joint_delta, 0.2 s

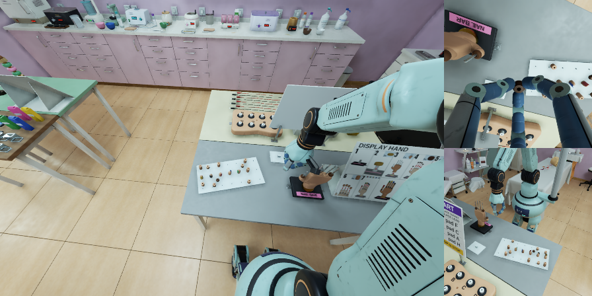R joints 6 11 122 2 39 -85, 379 -39 217, 0 0 -100, 21 98 0, 13, tips 0 -14 146, 14 7 146, -12 7 146. Torso joints 282. Base. Camera 45 216 763, 59 5 -81, 9 -100 0

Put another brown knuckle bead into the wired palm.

R568481466506560495487t500507496i489495494m510495495 B500500500
